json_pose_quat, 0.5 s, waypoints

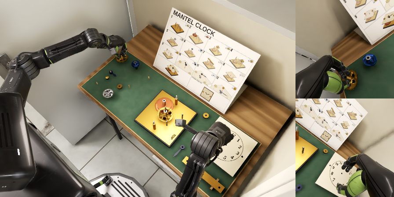R 497 -253 133, 0 -1 -100, 100 0 0, 42, tips 15 18 124, 24 75 125, 6 75 125, -10 40 66, -21 39 60. L 596 351 58, 0 1 -100, -100 0 0, 6, tips 16 -36 124, 24 -57 125, 6 -57 125, -10 -40 63, -21 -39 57. Base. Camera 153 -343 1007, 32 39 -87, 68 -73 -8
{"right": {"position": [0.497, -0.253, 0.133], "rotation": [0.002, 0.708, 0.707, -0.005], "gripper": 0.042, "thumb": [0.015, 0.018, 0.124], "index": [0.024, 0.075, 0.125], "middle": [0.006, 0.075, 0.125], "ring": [-0.010, 0.040, 0.066], "little": [-0.021, 0.039, 0.060]}, "left": {"position": [0.596, 0.351, 0.058], "rotation": [0.001, -0.707, 0.707, 0.003], "gripper": 0.006, "thumb": [0.016, -0.036, 0.124], "index": [0.024, -0.057, 0.125], "middle": [0.006, -0.057, 0.125], "ring": [-0.010, -0.040, 0.063], "little": [-0.021, -0.039, 0.057]}, "base": [0.000, 0.000, 0.000]}

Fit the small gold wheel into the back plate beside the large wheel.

{"right": {"position": [0.497, -0.253, 0.134], "rotation": [0.002, 0.708, 0.707, -0.004], "ring": [-0.010, 0.040, 0.065], "little": [-0.021, 0.039, 0.059]}, "left": {"position": [0.596, 0.351, 0.086], "gripper": 0.000, "thumb": [0.016, -0.045, 0.121], "index": [0.022, -0.051, 0.123], "middle": [0.006, -0.053, 0.123], "ring": [-0.010, -0.040, 0.059], "little": [-0.021, -0.041, 0.053]}}
